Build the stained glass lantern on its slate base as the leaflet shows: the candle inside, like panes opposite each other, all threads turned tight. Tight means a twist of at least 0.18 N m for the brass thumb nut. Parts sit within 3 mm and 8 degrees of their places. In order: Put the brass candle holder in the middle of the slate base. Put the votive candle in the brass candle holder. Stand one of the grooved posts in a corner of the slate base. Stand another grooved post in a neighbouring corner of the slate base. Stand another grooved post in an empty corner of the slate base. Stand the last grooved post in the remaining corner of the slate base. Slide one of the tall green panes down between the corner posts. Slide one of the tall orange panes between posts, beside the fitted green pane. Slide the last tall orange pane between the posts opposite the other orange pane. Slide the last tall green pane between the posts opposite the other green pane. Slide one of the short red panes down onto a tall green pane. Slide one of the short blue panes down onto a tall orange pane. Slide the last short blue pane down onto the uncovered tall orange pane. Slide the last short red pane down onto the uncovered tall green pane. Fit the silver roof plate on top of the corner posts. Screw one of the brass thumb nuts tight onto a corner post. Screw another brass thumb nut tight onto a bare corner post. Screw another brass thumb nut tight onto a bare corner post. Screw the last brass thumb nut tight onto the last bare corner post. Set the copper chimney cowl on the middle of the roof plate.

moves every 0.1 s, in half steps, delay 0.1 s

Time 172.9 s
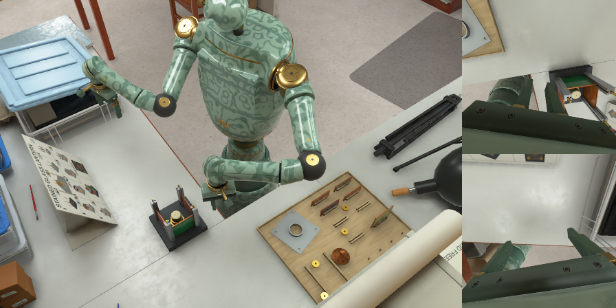C550 R364778543499600500423499564110e427751521 L486793433498600499401498486026e560734434

L635508508502530496500
L635510508502530499500
L637510507502530499500
L637508507502530499500
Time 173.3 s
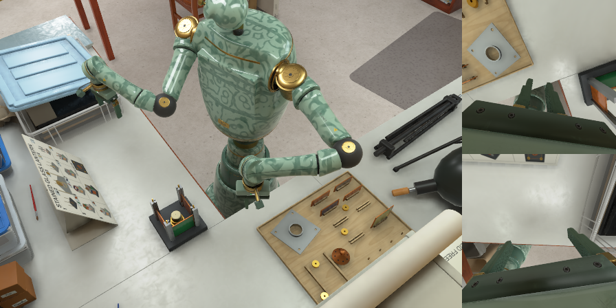C550 R364778543499600500423499564110e427751521 L515795434499600499400499508026e586727444

L637508507502530499500
L633508508500530500500
L634508507500530500500
L635508508500528500500
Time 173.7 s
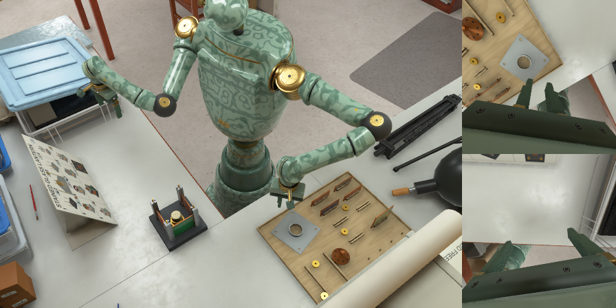C550 R364778543499600500423499564110e427751521 L545797435499600500405499531026e607713461

L634506507500528500500e547442584
L633506508499530498500e537450581
L633508508499530498500e526454572
L635508508502530499500e518458563
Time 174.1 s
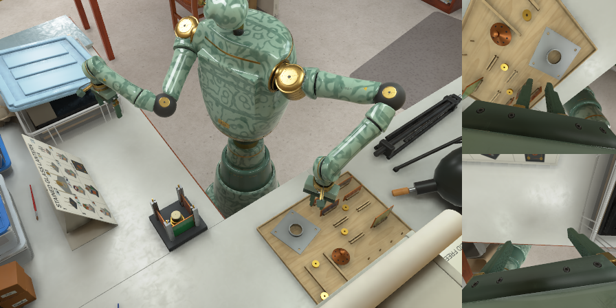C550 R364777543499600500423499564110e427751521 L573799437499600499414500551026e615701479

L634508507502530499500e513466556
L634508507500530500500e509478547
L634508507500530500500e508488538
L634506507499530498500e508500531
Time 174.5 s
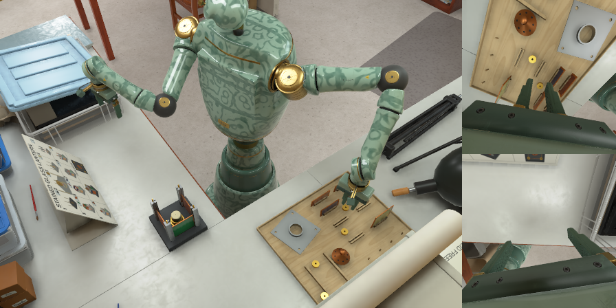C550 R364778543499600500423499564110e427751520 L602801438499600500427499568026e618696489

L631506509499530498500e509510525
L618510508500528500500e508518516
L597514505500522500500e506524506
L559522502499514498500e504524495
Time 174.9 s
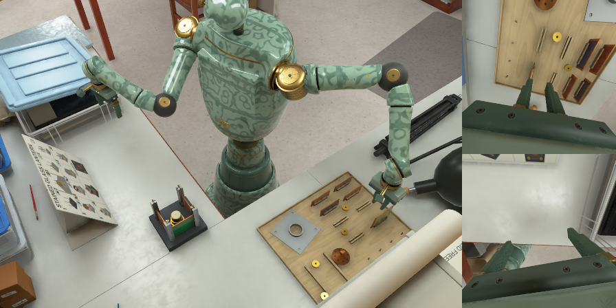C550 R364778543499600500423499564110e427751520 L628803439498600500441499581026e619700493

L524528501e502518492
L506522501e501514490
L500512500e501510494
hold
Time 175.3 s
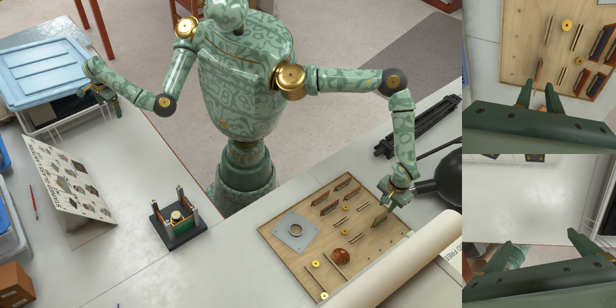C550 R364778543499600500423499564110e427751520 L631808439499600499443500582026e620703491

L500502500
hold
L498500501500502500500
hold
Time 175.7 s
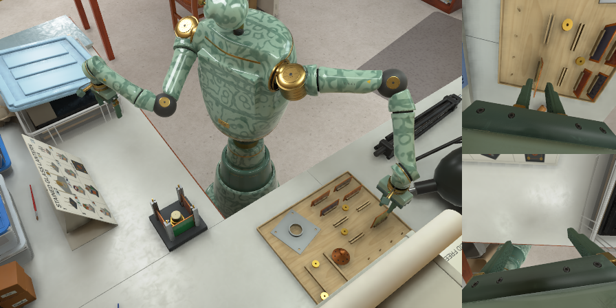C550 R364778543499600500423499564110e427751521 L631808439499600499444500583026e620704491

hold
hold
L500514500
L499530498
L499546498
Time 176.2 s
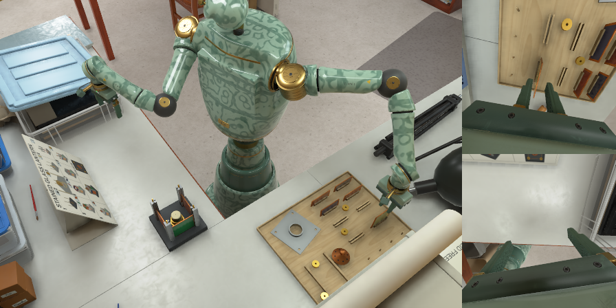C550 R364778543499600500423499564110e427751521 L631810439499600499444500583026e620706489

L500552500
L500544500
L500530500
L501516502
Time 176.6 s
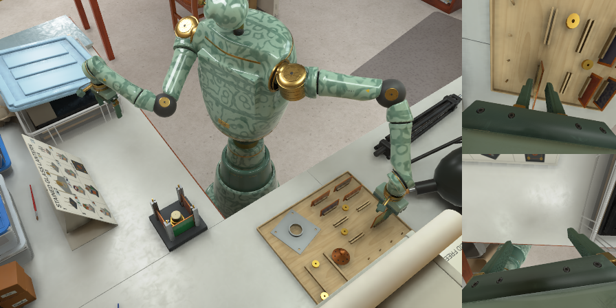C550 R364778543499600500423499564110e427751521 L631820439499600500444500583026e619711485

L499504503
hold
hold
L500500500502502499474
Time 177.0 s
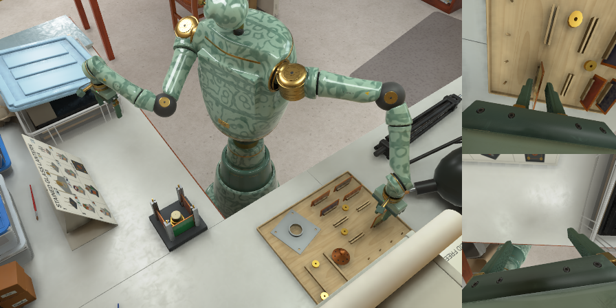C550 R364777543499600500423499564110e427751521 L630822439499600499444500583026e619712485

hold
L500500500500500500500
hold
hold
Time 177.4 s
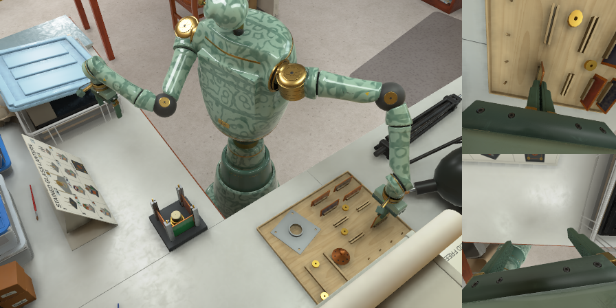C550 R364778543499600500423499564110e427751521 L631822439499600500444500583002e619712484

hold
L500480500
L497458499
L481438503e504458531
L457426504e502448535
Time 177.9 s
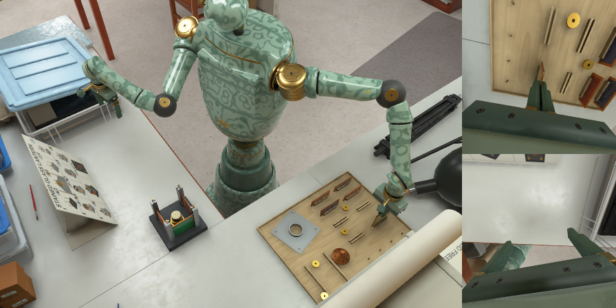C550 R364777543499600500423499564110e427751521 L630816439500600500444500583002e619706488

L418438504e496448519
L384460506e492458503
L366474505e491472489
L363476507e491484482
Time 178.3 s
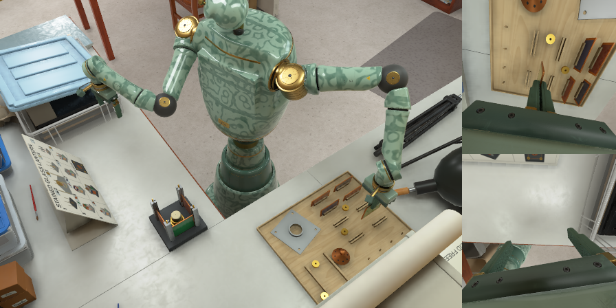C550 R364777543499600500423499564110e427751521 L611804440500600500445500583002e618697490

L363478507e492494477
L364478509e492506467
L363478507e491516458
L365478506e485528445
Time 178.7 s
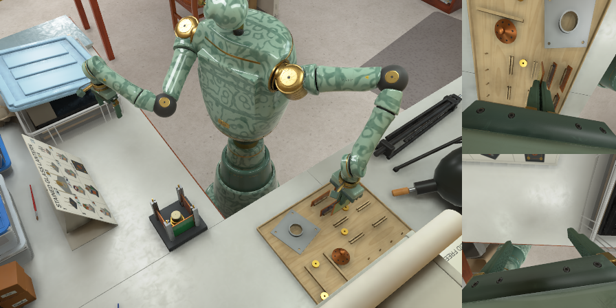C550 R364777543499600500423499564110e427751521 L581799442500600500444500583002e616697483

L367478507e483538439
L366476505
L367478507
L366478508
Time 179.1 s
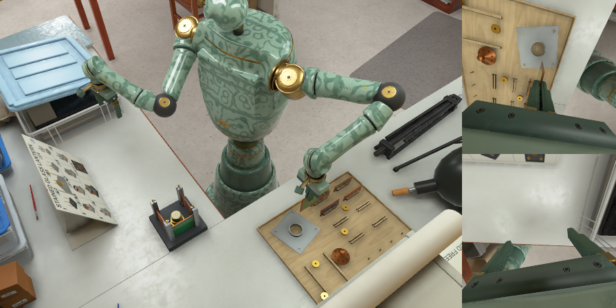C550 R364777543499600500423499564110e427751521 L553794443500600500444500583002e610708467

L365478506
L365478506
L367478507
L367476507e382562420
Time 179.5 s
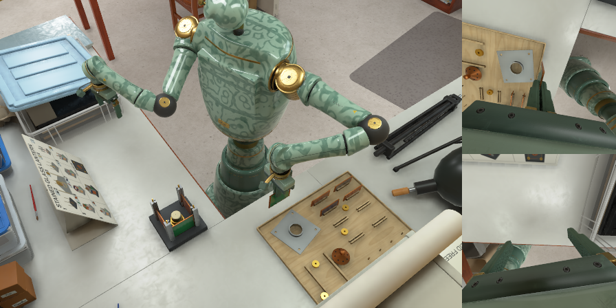C550 R364778543499600500423499564110e427751521 L524790445500600500444500583002e592725447

L366476508
L365476506
L366478508
L366478508
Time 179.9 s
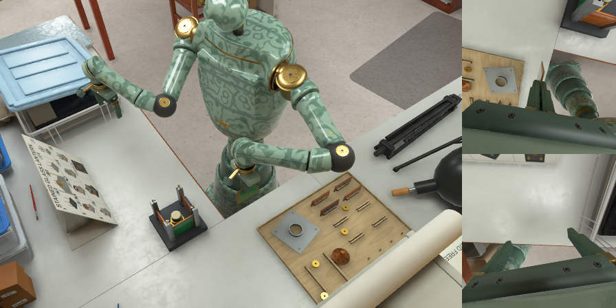C550 R364778543499600500423499564110e427751520 L495785446500600500444500583002e563733434

L366478508498498501500
L366476508
L366476508
L367478507
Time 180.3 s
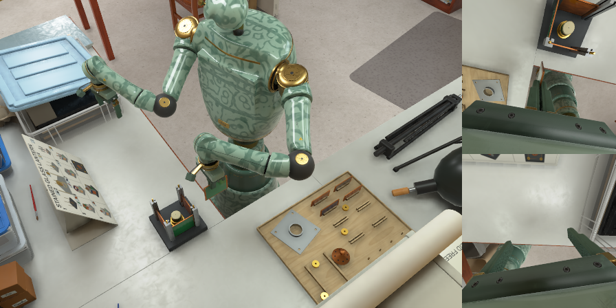C550 R364778543499600500423499564110e427751520 L466780448501600501443500582002e532732433

L366478505
L369478506
L379482506
L400490504
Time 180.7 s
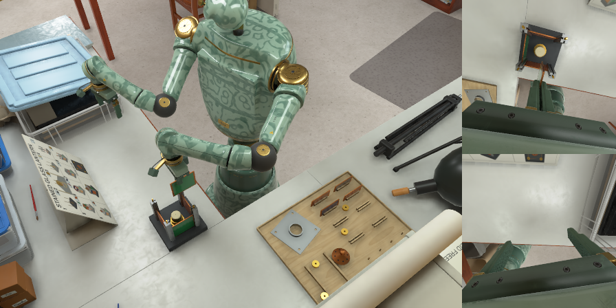C550 R364778543499600500423499564110e427751520 L437775450501600501443500582002e506726442

L436508502
L473524499
L495524496
L502514496
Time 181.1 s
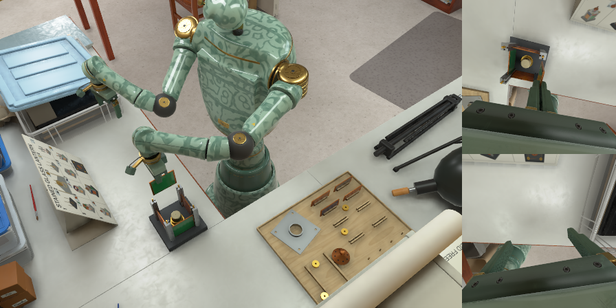C550 R364778543499600500423499564110e427751520 L425777450500600501443500582002e498727447

L502506499
hold
hold
hold
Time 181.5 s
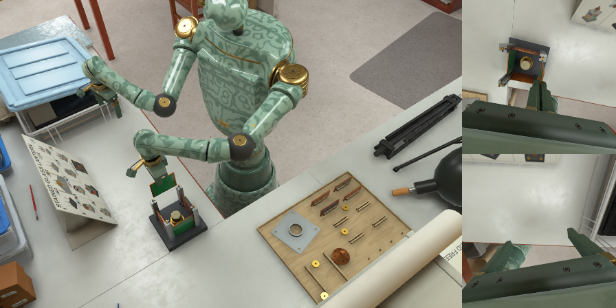C550 R364778543499600500423499564110e427751520 L426779450500600500443499582002e498728447

hold
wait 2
L499512503
L499522506
L501524504
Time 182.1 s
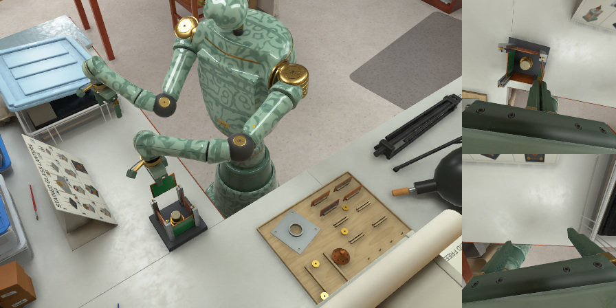C550 R364778543499600500423499564110e427751520 L425781451500600501443499582002e498729447

L499520503
L501516502
L501514502
L500508500
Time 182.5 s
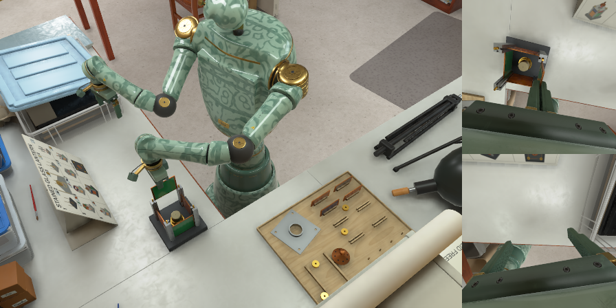C550 R364778543499600500423499564110e427751520 L425785451500600501443499582002e498732448

L500502500
hold
hold
L501516502
L501538502e501530509
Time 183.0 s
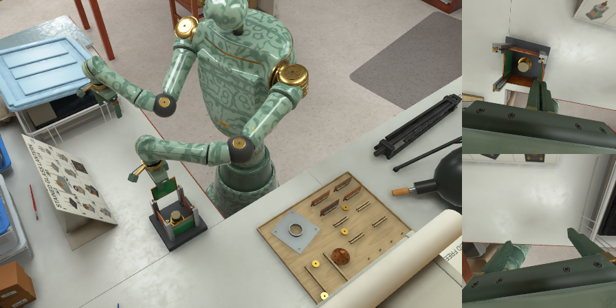C550 R364778543499600500423499564110e427751520 L425786451500600500443499582002e498733448

L501562502e499536513
L500578500e497534514
L500586500
L500582500
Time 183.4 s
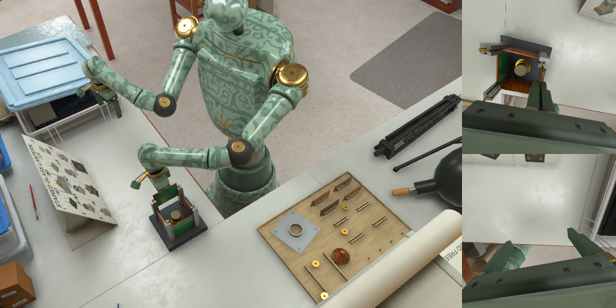C550 R364778543499600500423499564110e427751521 L425801451500600501443500582002e497741451

L501564502
L501544502
L500528500
L500518500
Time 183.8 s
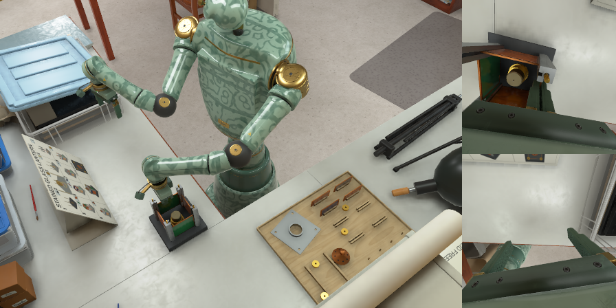C550 R364778543499600500423499564110e427751520 L425814451500600501443499582002e496746455

L500508500
hold
hold
L501500502500500500524
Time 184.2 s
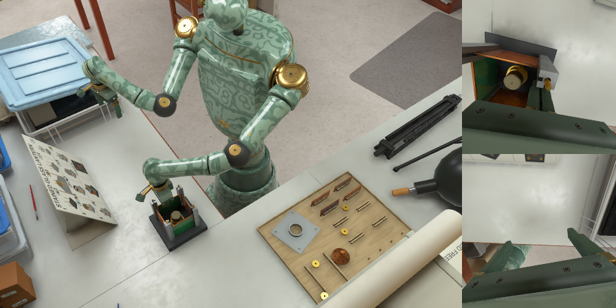C550 R364778543499600500423499564110e427751521 L425815451500600501443500582002e496747455

hold
hold
hold
hold
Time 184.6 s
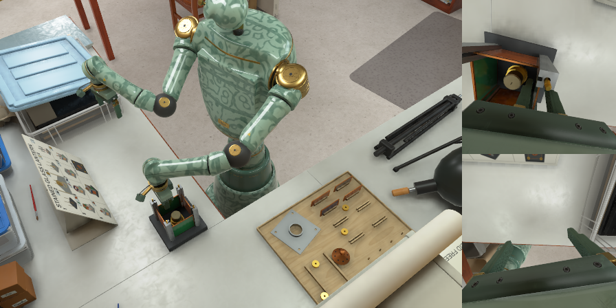C550 R364778543499600500423499564110e427751521 L425816451500600501443500582026e496747455

hold
R500486500 L500480500
R500470500 L500458500
R501452502 L502430499
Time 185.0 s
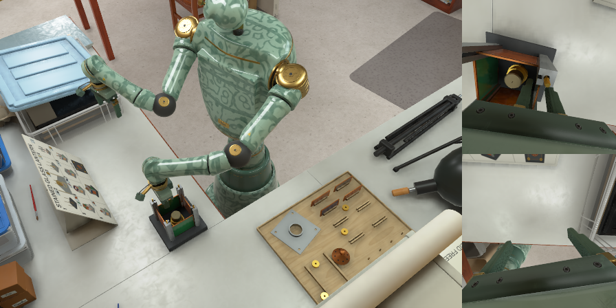C550 R364775543499600500423499564110e427748519 L425811451500600500443500582026e497744454

R501440502 L503412501
R501434502 L500402500
R500438500 L500406500502500499500
R500452500 L500428500
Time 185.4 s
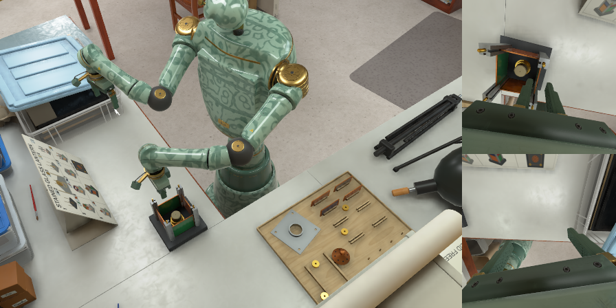C550 R364762543499600500423500564110e425736515 L425792450500600500443499582026e498734449

R501468502 L500452500
R501484502 L500476500
hold
hold
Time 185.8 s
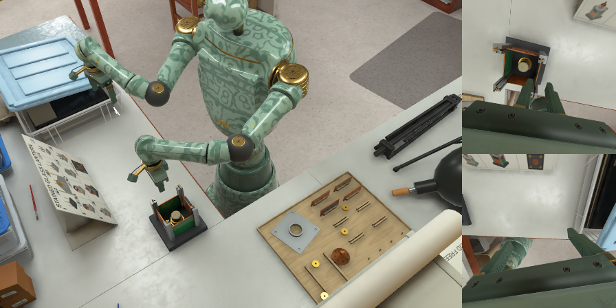C550 R364758543500600500423500564110e424731514 L425786450500600501443499582026e498730448

hold
B503496506
L501498502 B508488515
B514480524
B518475531
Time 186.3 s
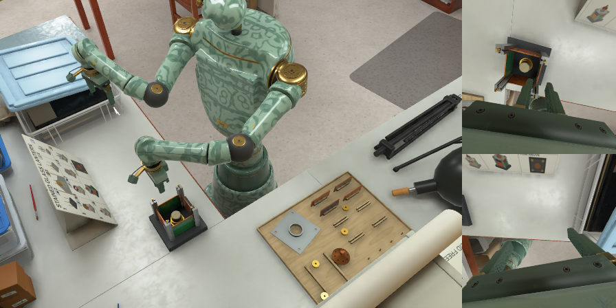C550 R360757538499600500421499561110e420732512 L424785448500600501440499580026e496730448

B520472536
B520472536
B519474533
B515479527
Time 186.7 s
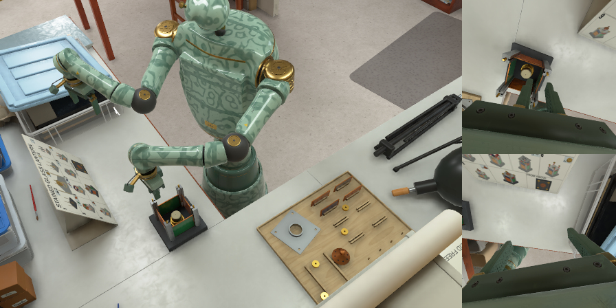C550 R347758523500600500415500552110e411732504 L421785441500600501432499573026e493730448

B510485518
B505493508
hold
hold
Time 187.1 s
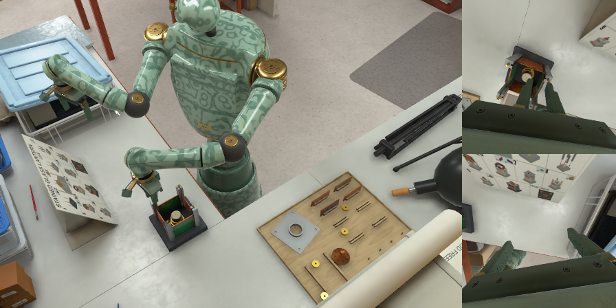C550 R344758518500600500413500549110e408732501 L420785438500600501430499571026e492730448

hold
hold
hold
hold
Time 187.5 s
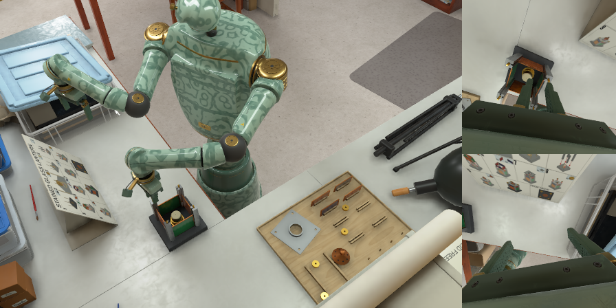C550 R344758518500600500413500549110e408732501 L420786438500600501430499571026e492730448

L519502504
L542504508500502500500
L573508512
L598512517500504500500
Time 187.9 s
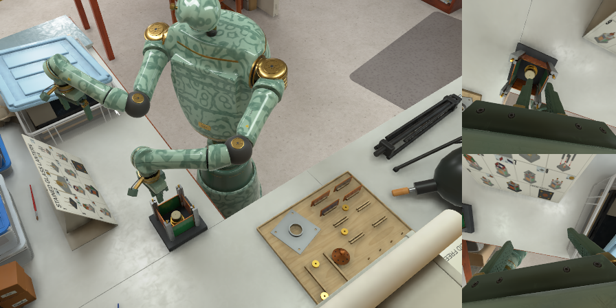C550 R344758518500600500413500549110e408732501 L429786440500600500430499572026e501731445

L615516522
L624516523502504499500
L625518522502504499500
L628518523502504499500
